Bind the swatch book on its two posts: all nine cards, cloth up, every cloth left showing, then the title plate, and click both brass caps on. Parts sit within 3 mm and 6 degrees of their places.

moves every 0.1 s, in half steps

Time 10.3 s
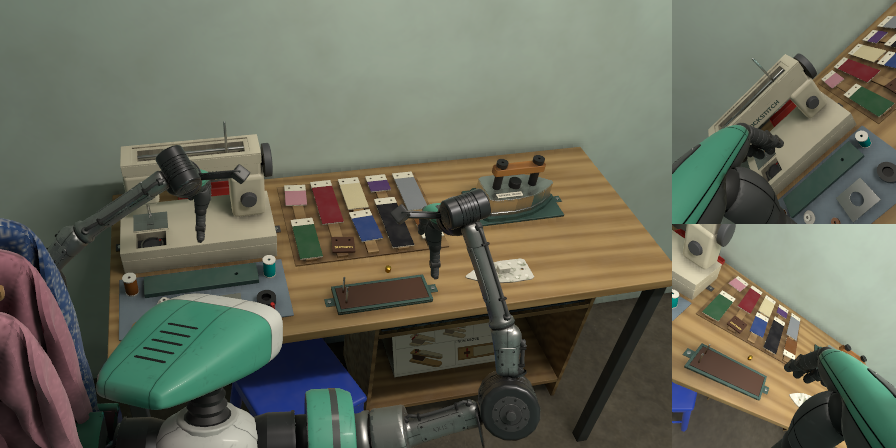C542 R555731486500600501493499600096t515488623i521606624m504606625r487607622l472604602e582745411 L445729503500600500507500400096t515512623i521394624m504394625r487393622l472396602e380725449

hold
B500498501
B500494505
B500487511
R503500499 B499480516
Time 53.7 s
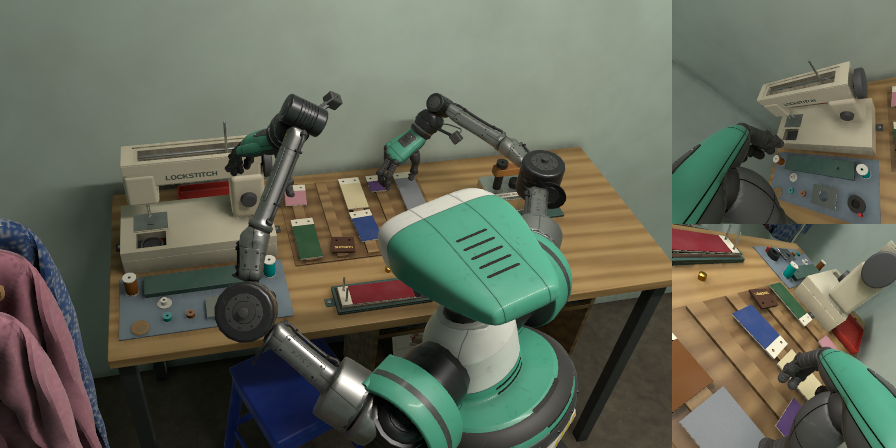C542 R553784606497600502413498451063t515508625i524586625m507586625r490540566l478539560e624739556 L477708508500600500578500437096t515512623i521394624m504394625r487393622l472396602e474715431

R523506573500532500500
R527508582500536500500
R523506569503528499500
R515504544503518499500
R506500520
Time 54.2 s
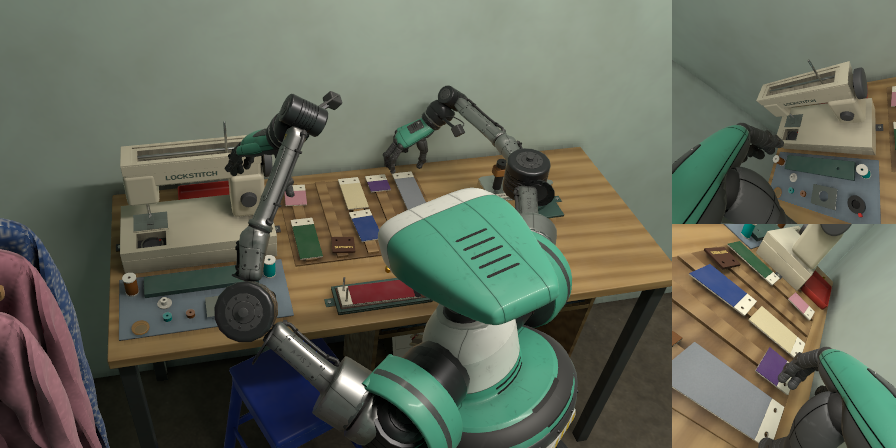C542 R559786625497600503403498477063t515508625i524586625m507586625r490540566l478539560e617740558 L477709508500600500578500437096t515512623i521394624m504394625r487393622l472396602e474715431

R501500506500504500500
hold
hold
R502508501
R502520501
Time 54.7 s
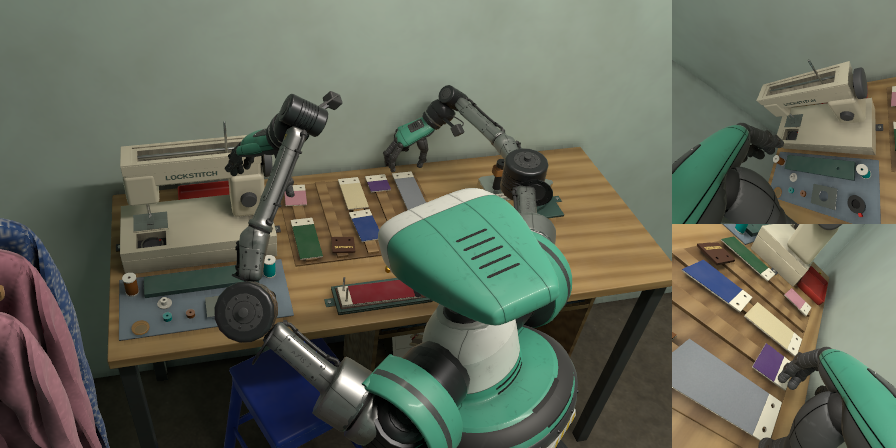C542 R559787626497600503402498478063t515508625i524586625m507586625r490540566l478539560e616740558 L477708508500600500578500437096t515512623i521394624m504394625r487393622l472396602e474715431

R500532500
R500536500
R501532498
R501524498
R500514500
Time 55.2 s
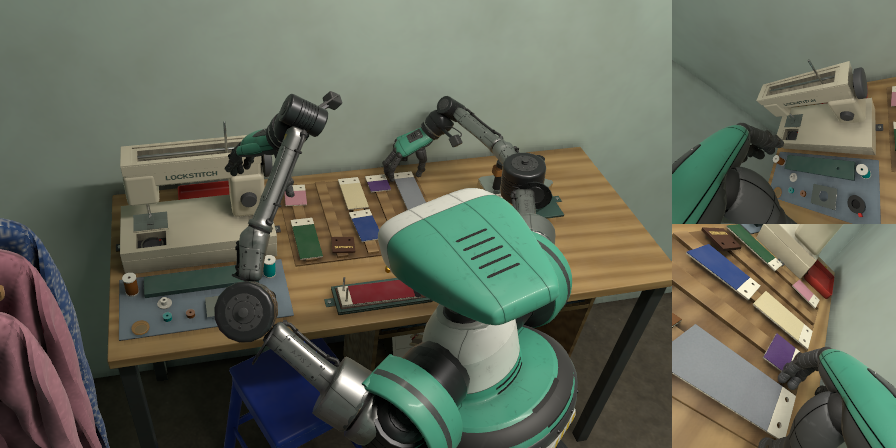C542 R559795626497600503402498478063t515508625i524586625m507586625r490540566l478539560e616743558 L477709508500600500578500437096t515512623i521394624m504394625r487393622l472396602e474715431

R500506500
hold
hold
Rt500504500i500494500m500494500
Rt500510500i500489500m500489500
Rt500511500i500489500m500489500
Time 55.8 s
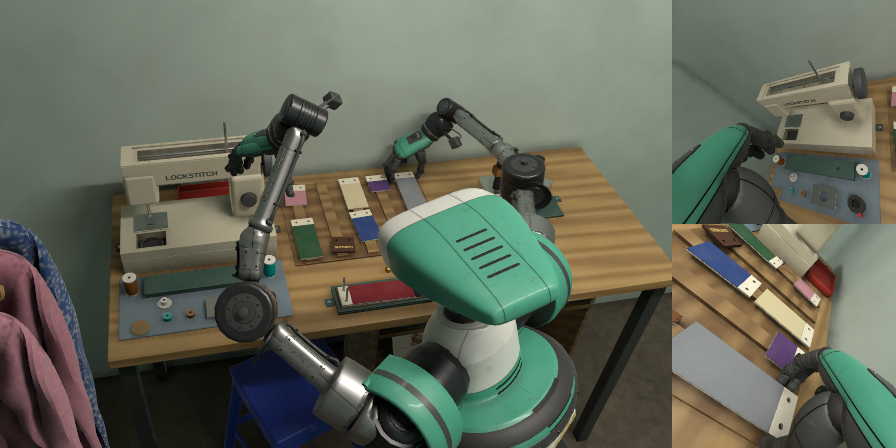C542 R559796626497600503402498478054t515511625i524580625m507581625r490540566l478539560e616743558 L477709508500600500578500437096t515512623i521394624m504394625r487393622l472396602e474715431

Rt500505500i500498500m500499500
Rt501515498i499496499m499497498r500500497l501500497
Rt502524496i499492499m499493497
Rt502522496m500491497r500500497
Rt502523496i499486498m500487497r500500497l501500498
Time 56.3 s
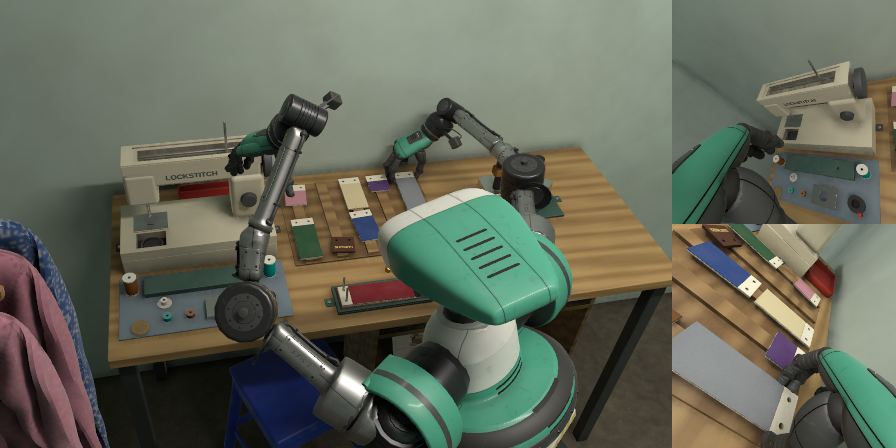C542 R559796626497600503402498478051t515515624i524580625m506580625r490540563l479539557e616743558 L477709508500600500578500437096t515512623i521394624m504394625r487393622l472396602e474715431

Rr500500497l501500498
Rt501522496r500500497l500500498
Rr500500497l500500498
R501496498
R501490498t501523496r500501497l500501498e504490498
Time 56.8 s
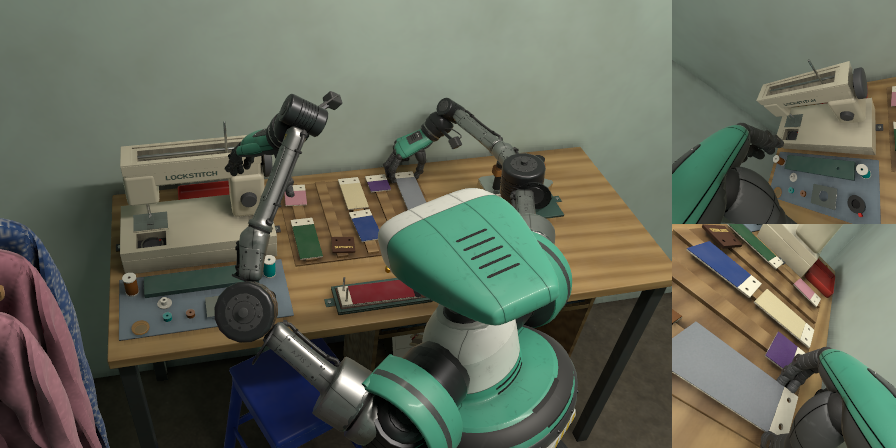C542 R559796626497600503402498478050t515514624i524580625m506579625r490540559l479539554e616743558 L477709508500600500578500437096t515512623i521394624m504394625r487393622l472396602e474715431

R497478489500496500500e508484498
R491466473500490500500
R482456449500480500500m500488498r499501499l500501499
R472452424500470500500
R469456417500466500500
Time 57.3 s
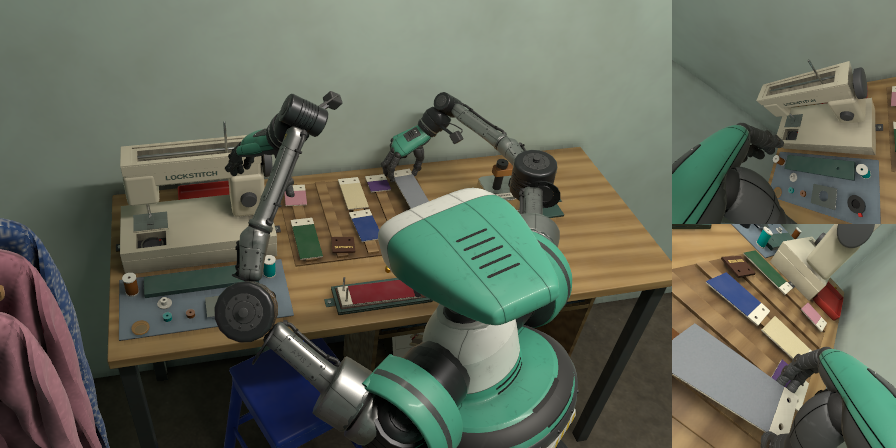C542 R556788619497600503405498468050t515514624i524579625m507579625r490541557l478541552e622740556 L477709508500600500578500437096t515512623i521394624m504394625r487393622l472396602e474715431

R473466429500472500500r500501499l500501499
R478474441500476500500
R480476445497478501500
R480478445497478501500
R480482445497478501500
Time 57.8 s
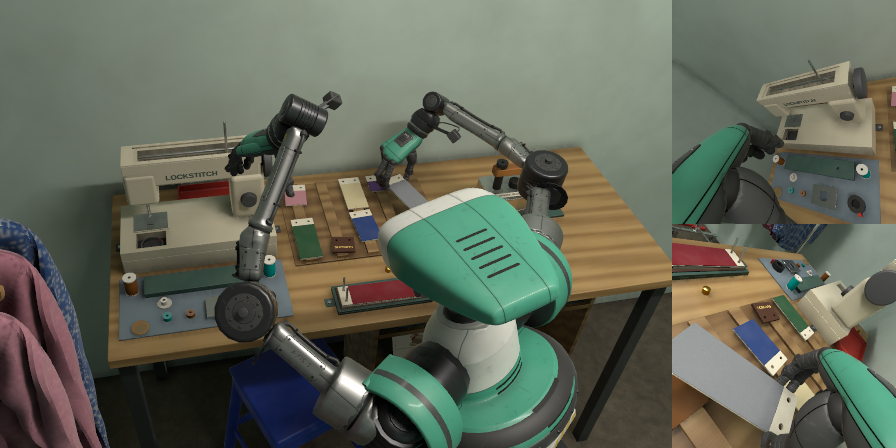C542 R549780600496600502417498445050t515514624i524579625m507579625r490542556l478542551e626739555 L477709508500600500578500437096t515512623i521394624m504394625r487393622l472396602e474715431

R481484443500478500500
R481486443500478500500e503492499
R479488442500478500500e500490500
R479494442498478499500
R479498442498476499500
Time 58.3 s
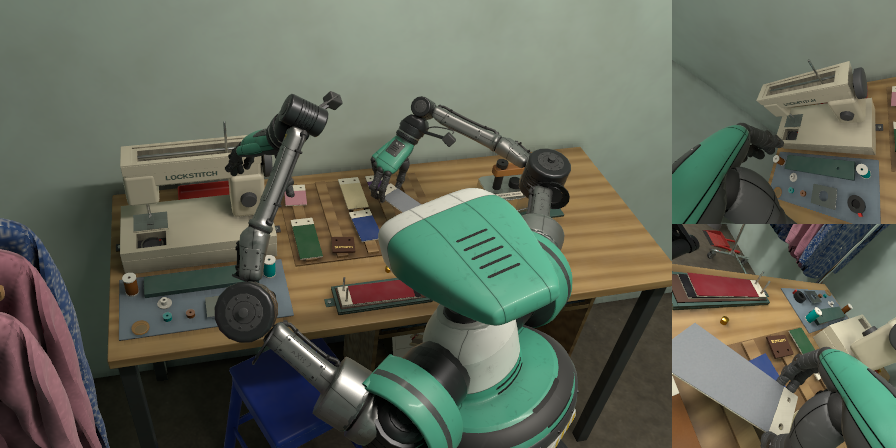C542 R544777585497600502429499429050t515514624i524579625m507579625r490542556l478542551e626738555 L477709508500600500578500437096t515512623i521394624m504394625r487393622l472396602e474715431

R479498442497476501500
R478498441499478502500
R478498441500478500500
R478500441500476500500
R480500441498476499500
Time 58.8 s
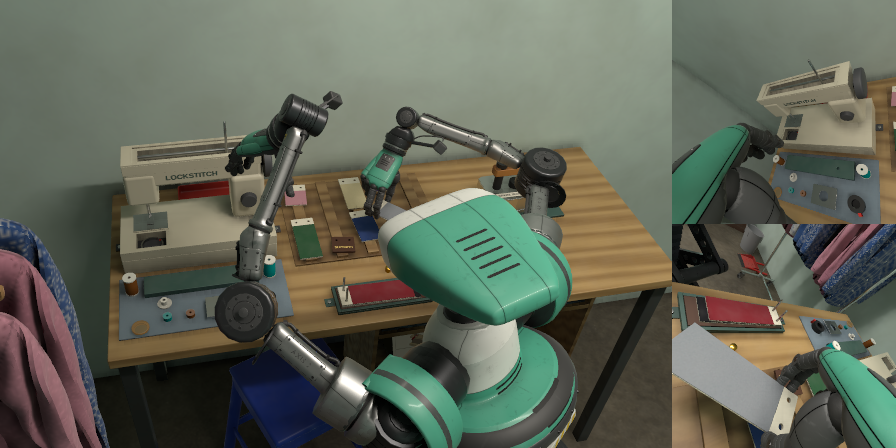C542 R538777569496600501446499416050t515514624i524579625m507579625r490542556l478542551e624738556 L477708508500600500578500437096t515512623i521394624m504394625r487393622l472396602e474715431

R480500441497478501500
R479500442499478502500e483490504
R478500441500476500500
R478500441500476500500
R480502441498476499500
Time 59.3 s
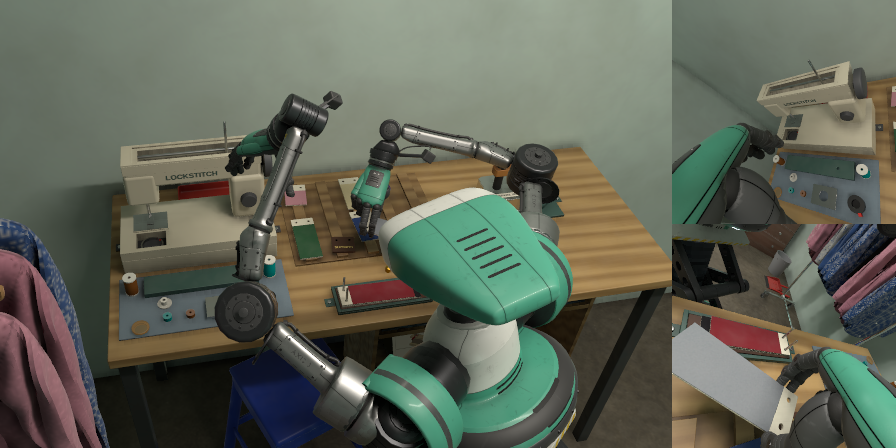C542 R533777555496600500464499407050t515514624i524579625m507579625r490542556l478542551e619736557 L477708508500600500578500437096t515512623i521394624m504394625r487393622l472396602e474715431

R479500442500478500500
R479500442500478500500
R478500441499478502500e465490504
R479500440497476501500e467490503
R480500441500476500500e463490503
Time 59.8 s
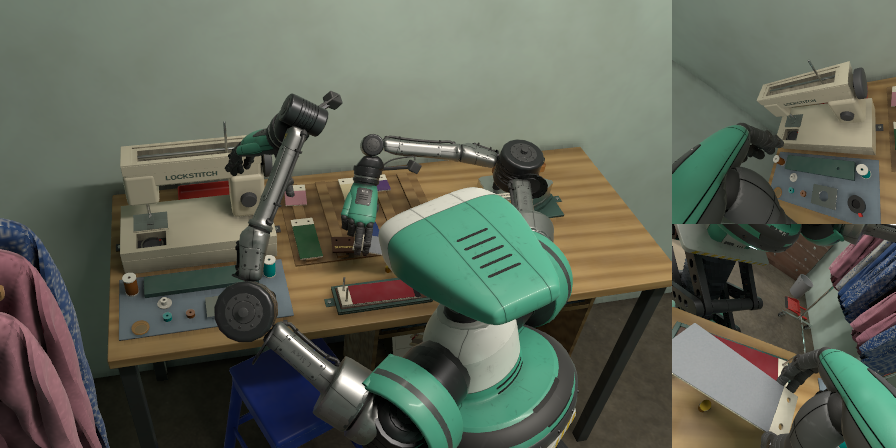C542 R527777538496600498486498401050t515514624i524579625m507579625r490542556l478542551e610734558 L477708508500600500578500437096t515512623i521394624m504394625r487393622l472396602e474715431

R479502442500478500500e461494502
R478498441500478500500e460494501
R477500431500474500500e449492499
R471502418500468500500e434494497
R470500423497468501500e432492493
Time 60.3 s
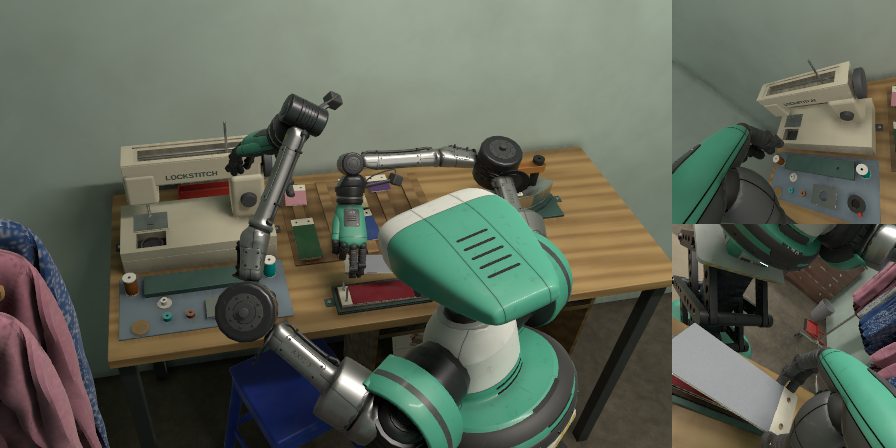C542 R521778521497600498510499401050t515514624i524579625m507579625r490542556l478542551e597732558 L477708508500600500578500437096t515512623i521394624m504394625r487393622l472396602e474715431

R479502442497476501500e450492493
R490498468499488502500t503523495m499488497r500501500e473496495
R497498486500496500500
hold
hold
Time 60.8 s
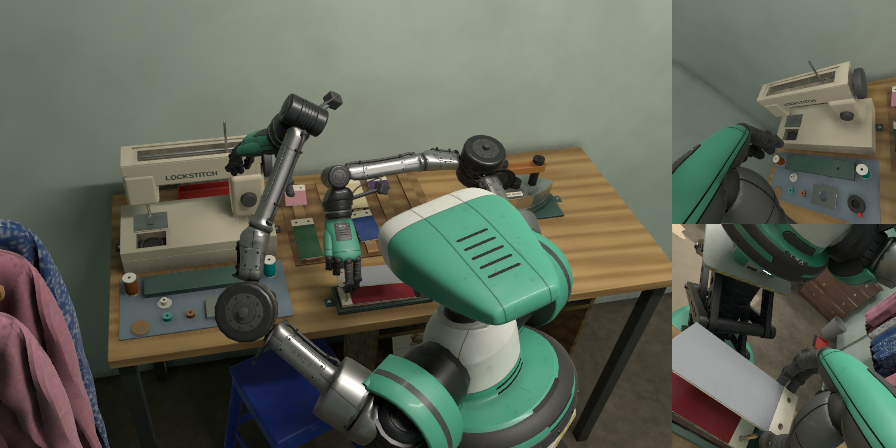C542 R518778512498600497522498402050t516514624i524579625m506579625r490543556l478542551e590731557 L477708508500600500578500437096t515512623i521394624m504394625r487393622l472396602e474715431

hold
R506506506500498500500t501523496
R510514511501496498500
R510520514502496497500
R509518515
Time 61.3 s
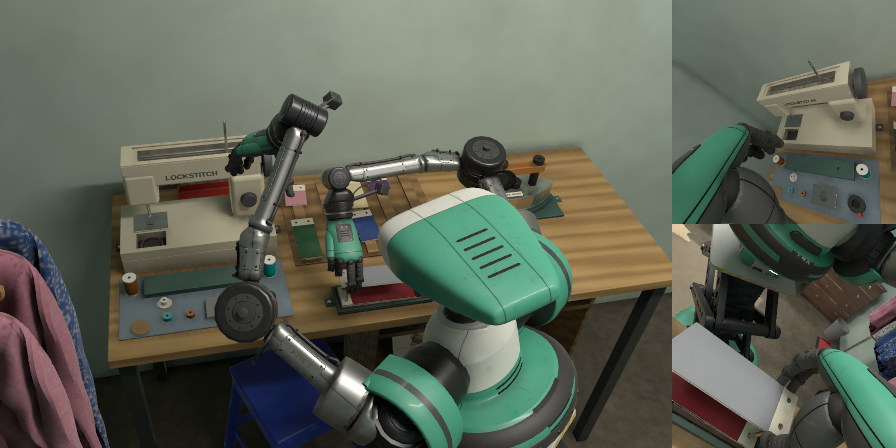C542 R519781514499600498523498403050t516514624i524579625m506579625r490543556l478542551e590732557 L477708508500600500578500437096t515512623i521394624m504394625r487393622l472396602e474715431

R506514509501498498500
R503510502
R500508500
R500508500t500524496m500489498
R500508500
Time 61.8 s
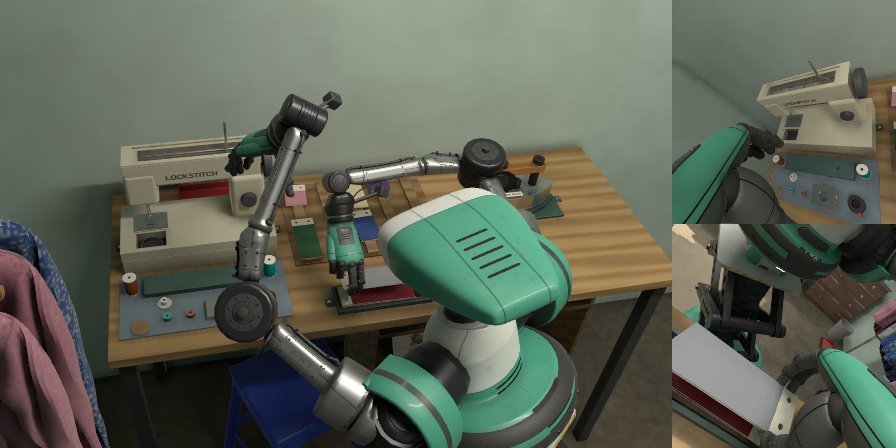C542 R520784516500600498524498403050t516514624i524579625m506579625r490543556l478542551e591734557 L477708508500600500578500437096t515512623i521394624m504394625r487393622l472396602e474715431

R501508498
R501508498
R500506500
R500502500
hold
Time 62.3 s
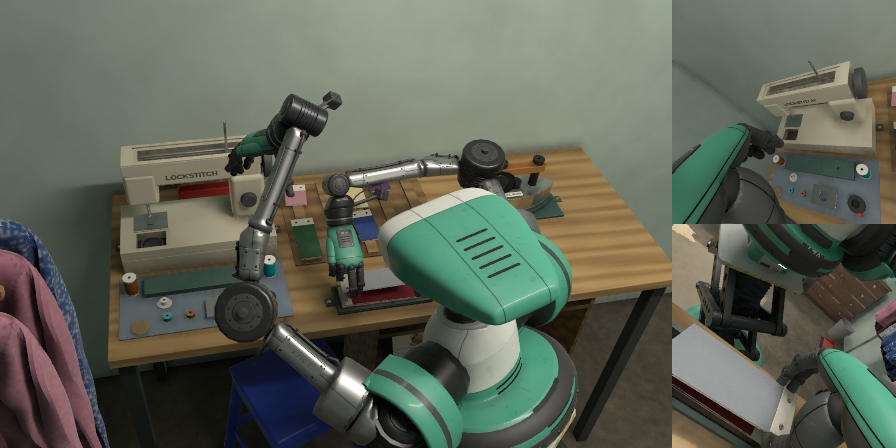C542 R520785516500600498524498403050t515514624i524579625m507579625r490543556l478542551e591735557 L477709508500600500578500437096t515512623i521394624m504394625r487393622l472396602e474715431

hold
hold
R500506500
R500516500
R501528498e497504501
R501532498
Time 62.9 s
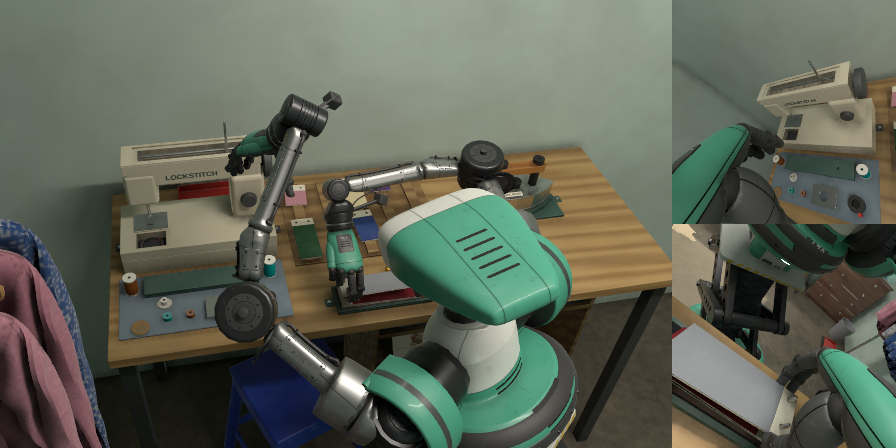C542 R520790516500600498524498403050t514514624i524579625m507579625r490543556l478542551e590735558 L477709508500600500578500437096t515512623i521394624m504394625r487393622l472396602e474715431

R500528500
R500520500
R500512500
R501508498t502518498i499491499m500491498
Rt501506500i500497500m500497500
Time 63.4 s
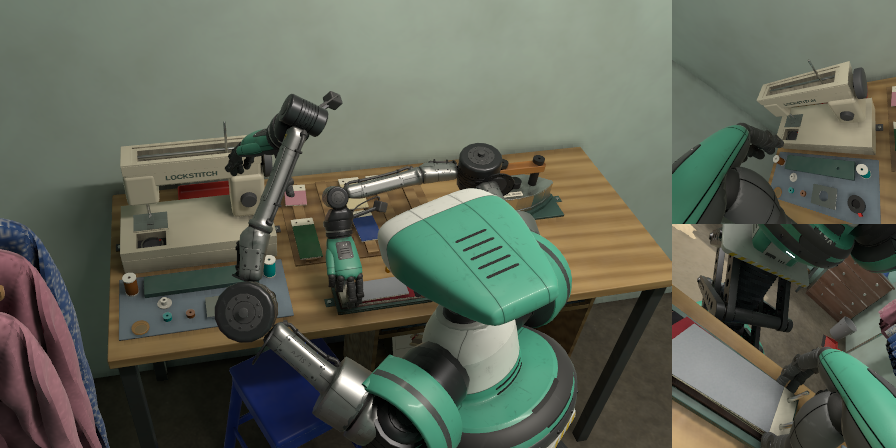C542 R520794516500600498524498403051t515513624i524579625m507579625r490543556l478542551e590737558 L477708508500600500578500437096t515512623i521394624m504394625r487393622l472396602e474715431

R500502500t500499500i500501500m500501500
Rt500499500i500501500
R500500500t500499500i500502500m500502500
Rt500498500i500502500m500502500
Rt500495500i500506500m500506500r500499501l500499501
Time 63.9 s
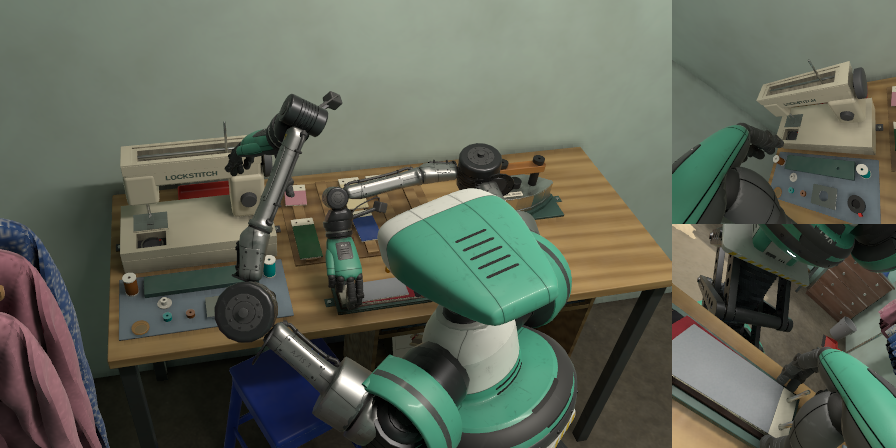C542 R520794516500600498524498403057t515510624i524582625m507582625r490543556l478542551e590738558 L477709508500600500578500437096t515512623i521394624m504394625r487393622l472396602e474715431

Rt500495500i500506500m500506500r500499502
Rr500498506l501498505
Rt500499500i500501500m500501500r500499504l501499503
R500488500t500501500r500499507l501499506
R500472500
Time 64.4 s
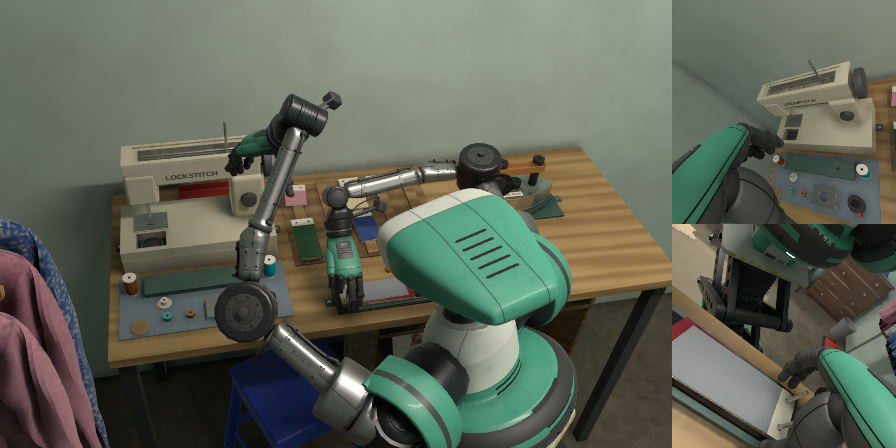C542 R520793516500600498524498403066t515507624i524587625m507587625r490541563l479540557e590737558 L477709508500600500578500437096t515512623i521394624m504394625r487393622l472396602e474715431

R499450502500502500500r500499503l500499504
R500436504500504500500r500500502e502474497
R492436516500514500500r500500501e511472497
R485446531500524500500e513478498
R478468550500538500500e518494502
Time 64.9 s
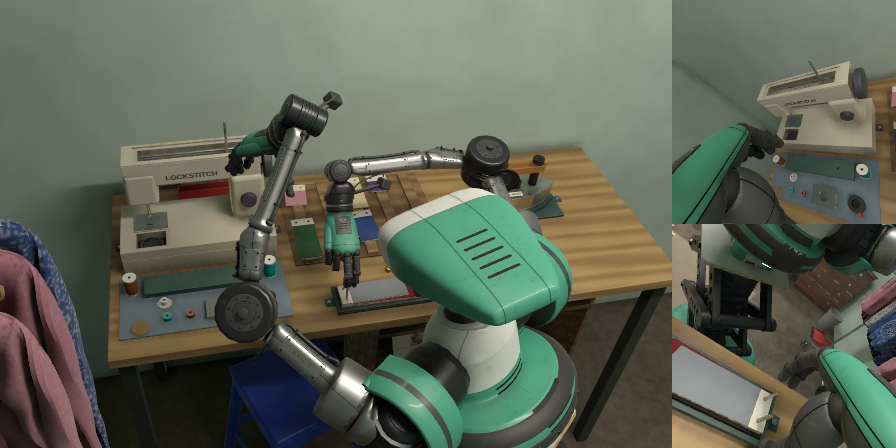C542 R517778520499600498512498401065t515507624i524587625m507587625r490540566l478539560e592732557 L477709508500600500578500437096t515512623i521394624m504394625r487393622l472396602e474715431

R472486565500548500500e524500503
R467496572500554500500e522498502
R466502573502558501500
R465506572502558501500
R466510573502558501500
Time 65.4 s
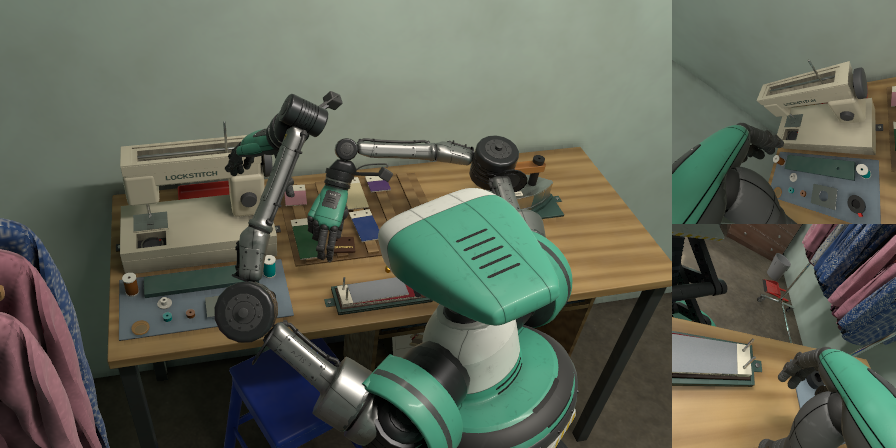C542 R509778537499600499467498406065t515507624i524587625m507587625r490540566l478539560e597732558 L477708508500600500578500437096t515512623i521394624m504394625r487393622l472396602e474715431

R466514573502558501500
R466516573503558502500e512498500
R466518573503556502500e507496500
R465516572502556504500e503496499
R465518572501558503500
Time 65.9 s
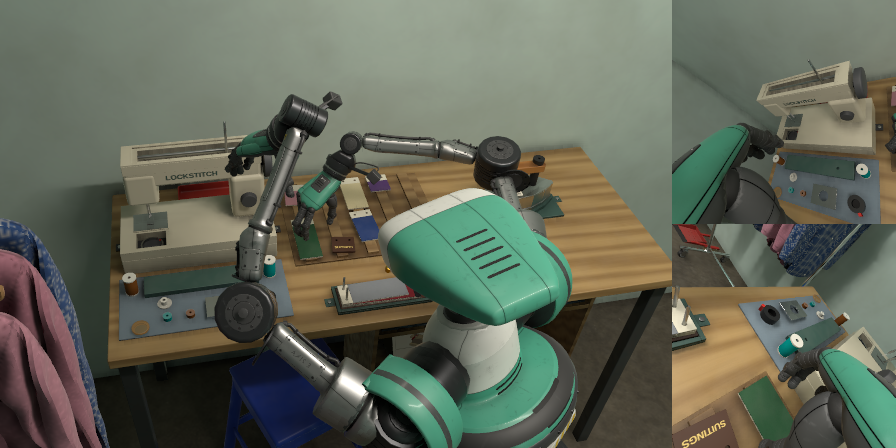C542 R499783559497600501421498439065t515507624i524587625m507587625r490540566l478539560e599733558 L477709508500600500578500437096t515512623i521394624m504394625r487393622l472396602e474715431

R465514572502558501500
R469516565502552501500
R471514558503546502500
R479510541502534501500
R486506527502522501500
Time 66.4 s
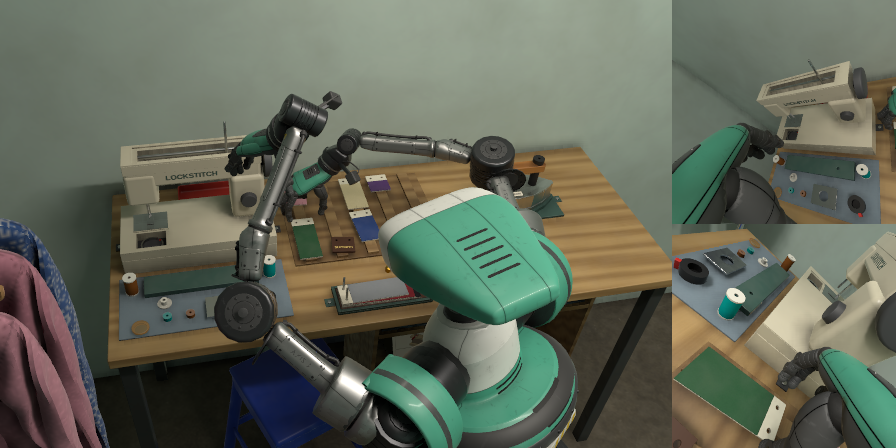C542 R492786574497600502403498476065t515507624i524587625m507587625r490540566l478539560e596732558 L477709508500600500578500437096t515512623i521394624m504394625r487393622l472396602e474715431

R493502512502510501500
hold
hold
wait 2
R501508498
R501520498e500500500
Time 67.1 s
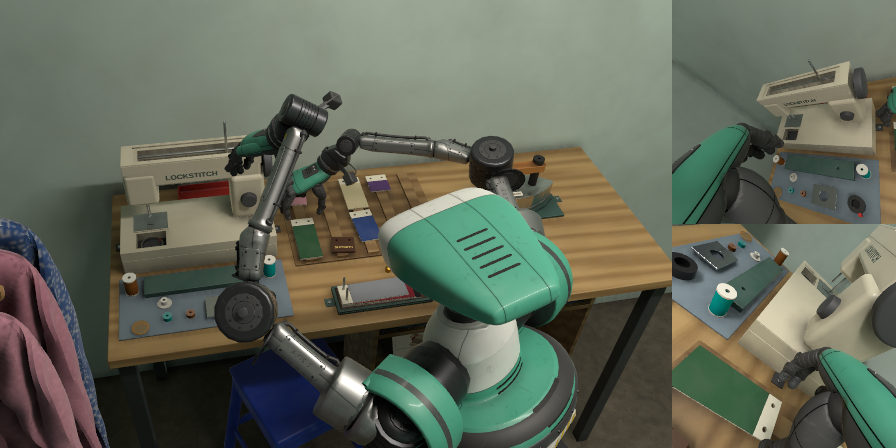C542 R491787575497600503402498478065t515507624i524587625m507587625r490540566l478539560e596733558 L477708508500600500578500437096t515512623i521394624m504394625r487393622l472396602e474715431

R500532500
R500536500
R500532500
R501522498
R501512498
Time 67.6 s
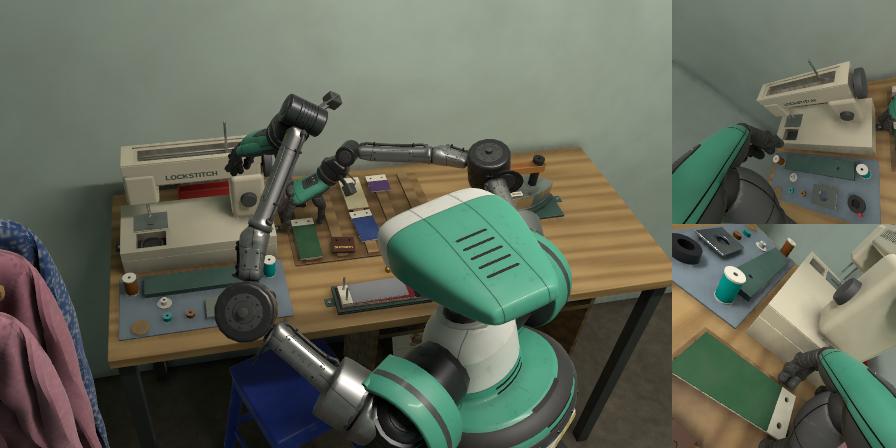C542 R491795575497600503402498478065t515507624i524587625m507587625r490540566l478539560e595735558 L477709508500600500578500437096t515512623i521394624m504394625r487393622l472396602e474715431

R501506498
R500504500
hold
Rt500505500i500494500m499494500
Rt500511500i500489500m499489500
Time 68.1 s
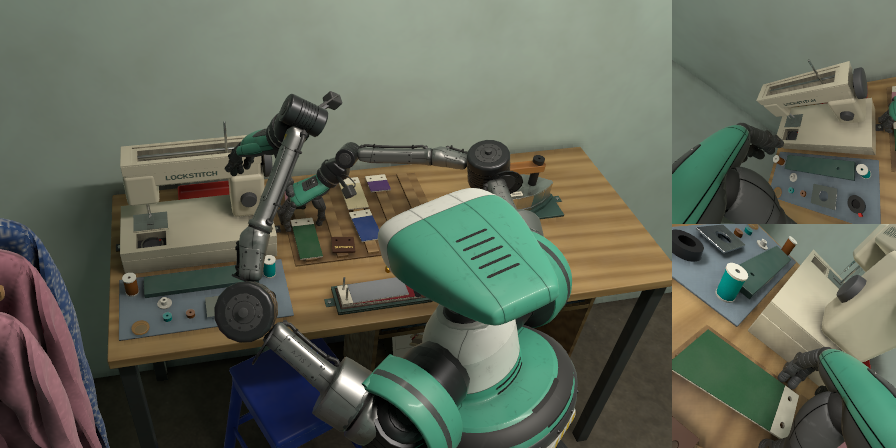C542 R491796575497600503402498478063t515508625i524586625m507586626r490540566l478539560e595735558 L477709508500600500578500437096t515512623i521394624m504394625r487393622l472396602e474715431

Rt500511500i500488500m500488500
Rt500502500i499500500m500499500
Rt501510499i499498500m500498499r500500498l501500498
Rt502519497i499495499m500495497r500500497
Rt502520497i499491499m500491498l501500497
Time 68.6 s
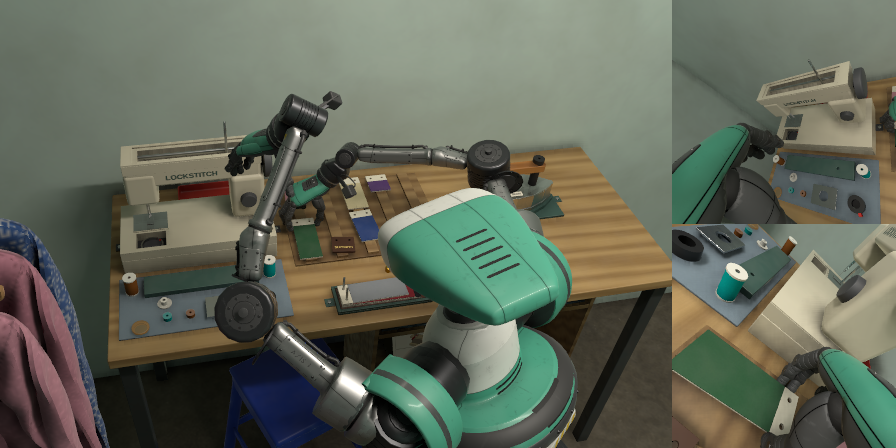C542 R491796575497600503402498478052t515514624i524581626m506580625r490540564l479539558e595735558 L477709508500600500578500437096t515512623i521394624m504394625r487393622l472396602e474715431

Rt501521496i499487498m500488497r500500497
Rr500500497l501500497
Rr500500497
Rr500500497l500500498
Ri499489499r500500497l500500498
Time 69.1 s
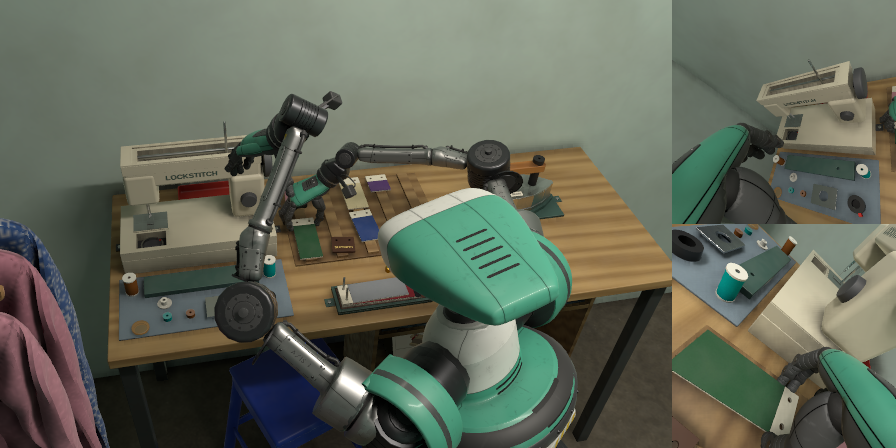C542 R491796575497600503402498478051t515514624i524580625m507580625r491540560l479539554e595735558 L477709508500600500578500437096t515512623i521394624m504394625r487393622l472396602e474715431

hold
R500494500m499489498r499501498l500501498
R501488498
R504476493500496500500
R509464482500488500500r500501499l500501499
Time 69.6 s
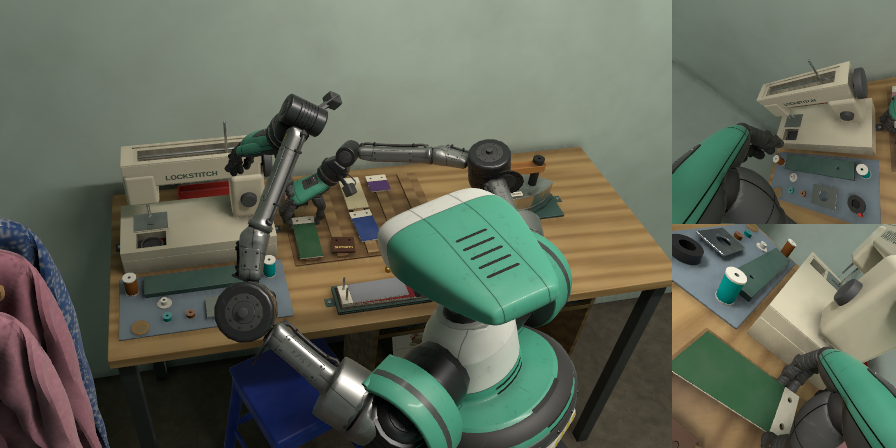C542 R492795575497600503403498478051t515514624i524580625m506579625r490541557l479540552e596735558 L477709508500600500578500437096t515512623i521394624m504394625r487393622l472396602e474715431

R515452465500474500500
R522442445500460500500e513482498
R529442431500450500500r500502499l500501500
R531448423500444500500
R533462420498442499500
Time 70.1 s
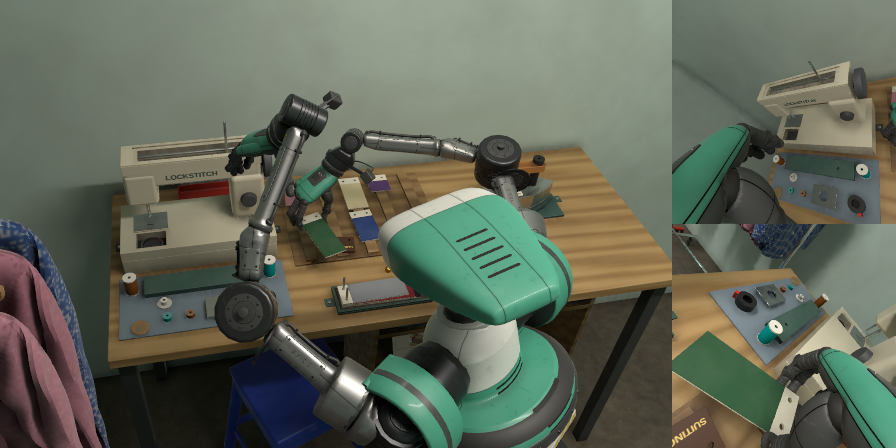C542 R497781562496600503414498448051t515514624i523580625m506579625r490542556l478541551e600732558 L477708508500600500578500437096t515512623i521394624m504394625r487393622l472396602e474715431

R535476418498440499500
R535488418498440499500e496498500
R535496418498440499500e491498499
R535500418498442499500e488502500
R535504418498442499500e484502499
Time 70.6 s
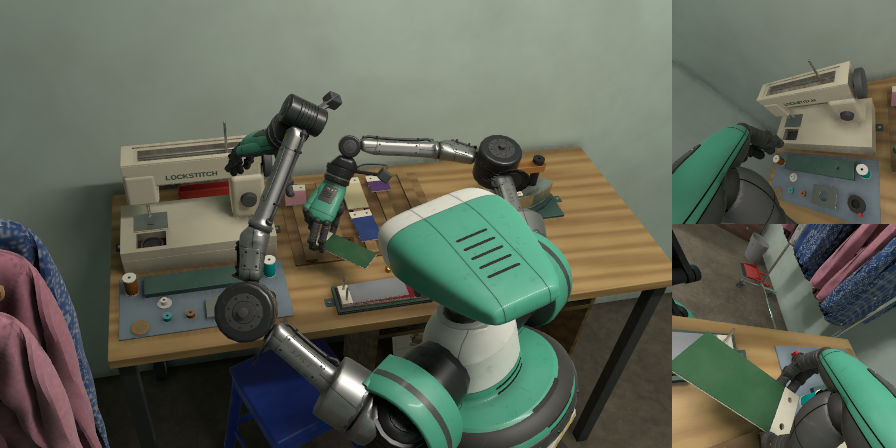C542 R506777541495600500453498412051t515514624i523580625m506579625r490543556l478542551e599732558 L477708508500600500578500437096t515512623i521394624m504394625r487393622l472396602e474715431

R533504420498440499500e478498498
R533502420498440499500
R532502421498444499500t500522497i500489499
R529502426498450499500
R524502442498458499500
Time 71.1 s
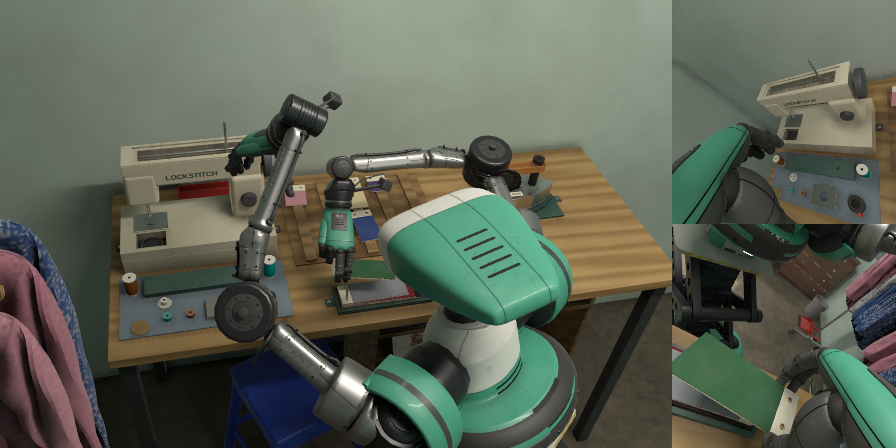C542 R515778520496600498503498400051t514514624i524580625m506579625r490543556l478542551e593732557 L477708508500600500578500437096t515512623i521394624m504394625r487393622l472396602e474715431

R517500461500472500500
R510500480500484500500
R504500490
hold
hold
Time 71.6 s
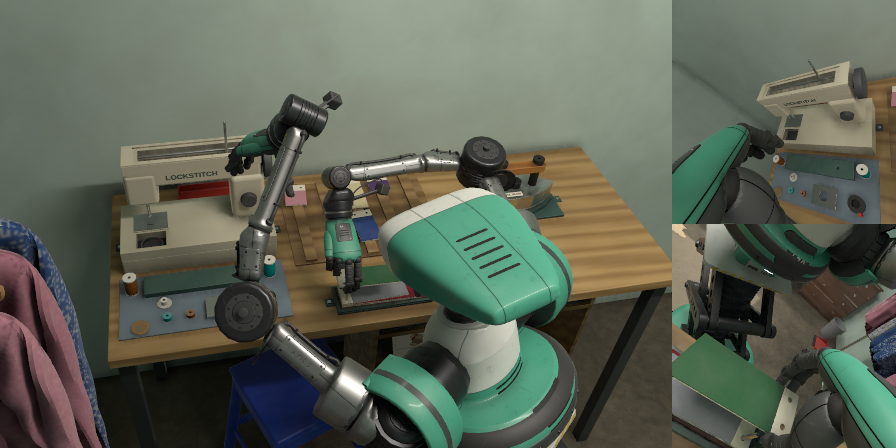C542 R518778512497600497522498402051t513514624i524579626m506580625r490543556l478542551e590732557 L477709508500600500578500437096t515512623i521394624m504394625r487393622l472396602e474715431

hold
R506506506500500496500e503492499
R509514512501502494500t503522496e504496500
R511518516503502495500
R510516514503500495500
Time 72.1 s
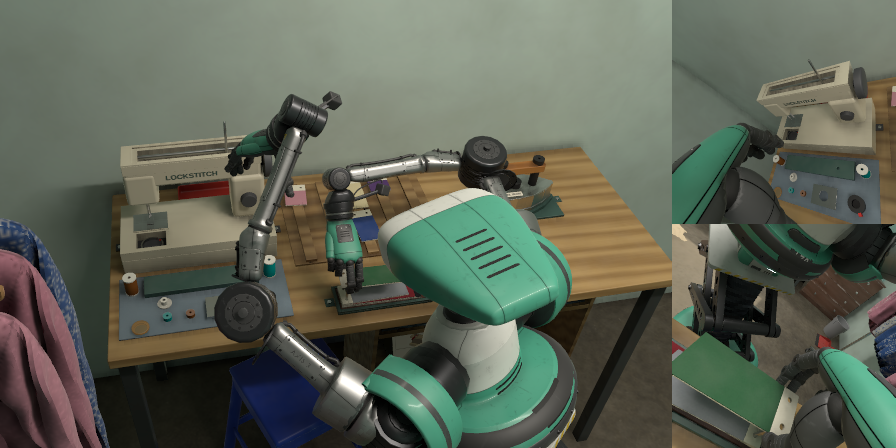C542 R519781515500600498521498402051t514514624i524580626m506579625r490543556l478542551e591732557 L477709508500600500578500437096t515512623i521394624m504394625r487393622l472396602e474715431

R506512509502500497500
R503510502
R500508500
R500508500
R500508500
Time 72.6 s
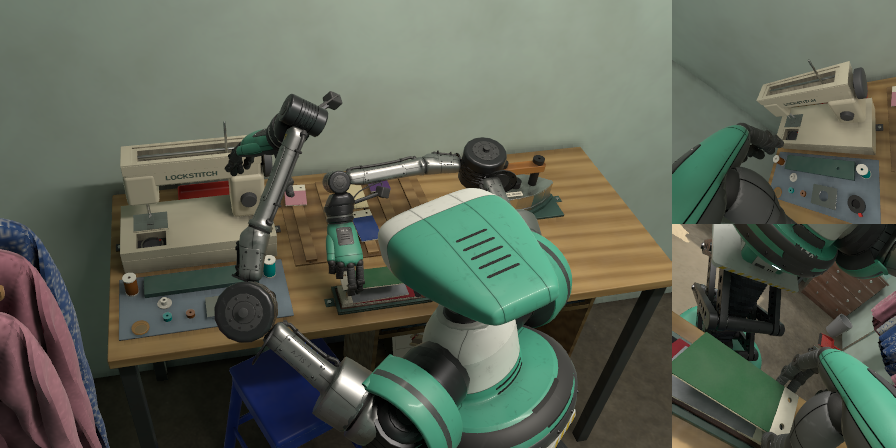C542 R520784516501600499521499402051t515514624i524580626m506579625r490543556l478542551e591733557 L477709508500600500578500437096t515512623i521394624m504394625r487393622l472396602e474715431

R501510498
R501508498
R500506500
R500502500
hold
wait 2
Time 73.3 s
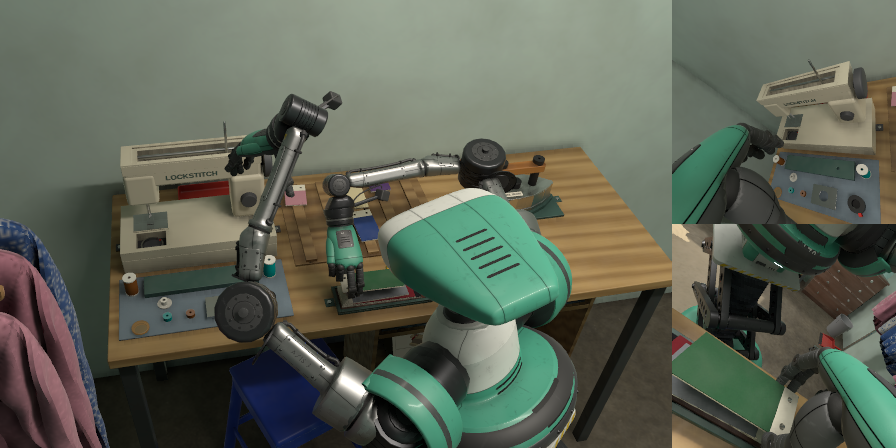C542 R520786516501600499521499402051t515514624i524580626m506579625r490543556l478542551e591734557 L477709508500600500578500437096t515512623i521394624m504394625r487393622l472396602e474715431

R500506500
R500516500
R501526498
R501532498
R502524501
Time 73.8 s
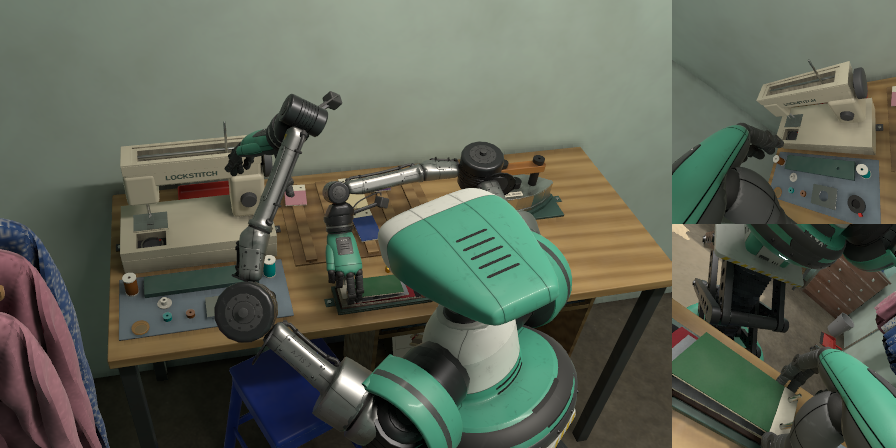C542 R520791516501600499521499402051t515514624i524580626m506579625r490543556l478542551e591736558 L477709508500600500578500437096t515512623i521394624m504394625r487393622l472396602e474715431

R502514501
R501508498
R501506498t501517498i499491499m500492499
R500504500t500506500i500497500m500497500
Rt500499500i500501500m500501500e498494499
